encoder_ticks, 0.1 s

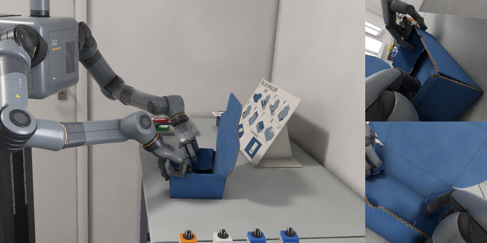R joints 24 53 -55 115 22 -50 59, 529 -103 58, 0 18 -98, 97 26 5, 25, tips 23 29 123, 28 97 124, 6 44 74, -13 40 66. L joints 14 41 -38 110 41 -46 -35, 553 114 40, 41 6 -91, -30 95 -7, 27, tips 16 -27 123, 26 -71 124, 6 -69 123, -14 -44 57. Torso joints 747. Base. Camera 764 -1369 600, -16 95 -27, 98 18 5
2318,2649,1424,3360,2296,1478,2715,25,23,29,123,28,97,124,6,44,74,-13,40,66,2206,2514,1615,3298,2513,1527,1654,27,16,-27,123,26,-71,124,6,-69,123,-14,-44,57,747,0,0,2048

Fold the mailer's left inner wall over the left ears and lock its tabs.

2320,2641,1415,3340,2314,1489,2707,24,23,30,122,28,97,124,6,44,74,-13,40,66,2181,2529,1634,3296,2570,1588,1621,12,18,-38,121,26,-69,124,6,-66,123,-14,-43,57,746,0,0,2048
